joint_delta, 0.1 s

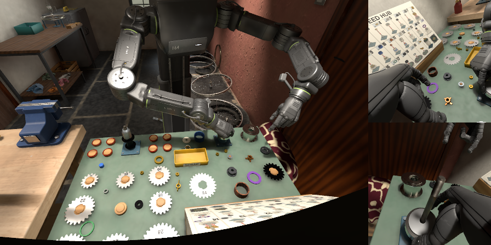R joints 59 29 -90 90 71 -32 21, 471 39 862, -26 29 -92, 70 71 3, 40, tips 13 2 105, 12 72 105, 6 38 53, -8 36 47, -18 35 43. L joints 75 44 -85 74 113 -52 -22, 583 160 975, -25 -24 -94, -69 72 0, 37, tips 13 -6 105, 13 -75 105, 5 -37 62, -9 -34 55, -18 -33 50. Torso joints 790. Base. Camera 910 -321 1404, -70 27 -66, 36 93 0

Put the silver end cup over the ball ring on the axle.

R512527506522524490485485t500513500i502488499m499499507r500498506l501498505 L445507487466495581499492t500492499i500506500m500500500r500500500l501500499 B500500500
